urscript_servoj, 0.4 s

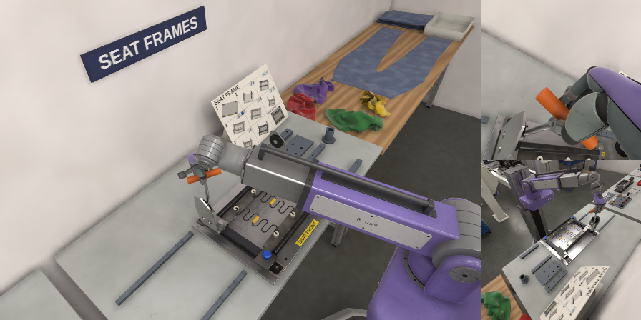R joints -17 100 127 -27 -72 40, 730 139 267, -1 -6 -100, 93 -38 2, 7, tips 16 35 122, 21 59 122, 4 54 121, -12 53 119, -28 56 107. Torso joints 716. Base. Camera 166 605 999, 47 -56 -68, -79 -61 -4
servoj([-0.3028, 1.7380, 0.127, -0.4662, -1.2572, 0.7038])
rq_move(237)
set_thumb([0.016, 0.035, 0.122])
set_index([0.021, 0.059, 0.122])
set_middle([0.004, 0.054, 0.121])
set_ring([-0.012, 0.053, 0.119])
set_little([-0.028, 0.056, 0.107])
set_torso([0.716])
set_base([0.000, 0.000, 0.0000])

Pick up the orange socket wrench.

servoj([-0.3029, 1.7232, 0.125, -0.4686, -1.2451, 0.7105])
rq_move(255)
set_thumb([0.016, 0.047, 0.118])
set_index([0.021, 0.054, 0.121])
set_middle([0.004, 0.050, 0.120])
set_ring([-0.012, 0.051, 0.118])
set_little([-0.028, 0.056, 0.108])
